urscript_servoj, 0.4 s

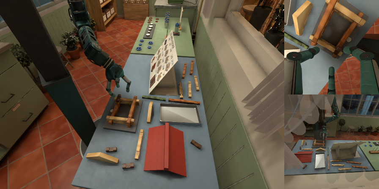R joints 101 -42 122 45 -56 105, 131 -128 129, 4 -13 -99, -70 70 -12, 75, tips 0 -46 152, 40 23 153, -40 23 153. Torso joints 813. Base. Camera -82 -674 666, 39 58 -71, 82 -58 -3
servoj([1.7653, -0.7287, 2.1240, 0.7779, -0.9824, 1.8295])
rq_move(125)
set_thumb([0.000, -0.046, 0.152])
set_index([0.040, 0.023, 0.153])
set_middle([-0.040, 0.023, 0.153])
set_torso([0.813])
set_base([0.000, 0.000, 0.0000])

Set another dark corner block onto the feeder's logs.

servoj([1.8056, -0.7270, 2.1252, 0.7900, -1.0134, 1.7986])
rq_move(124)
set_thumb([0.000, -0.046, 0.153])
set_base([-0.051, -0.003, 0.1130])
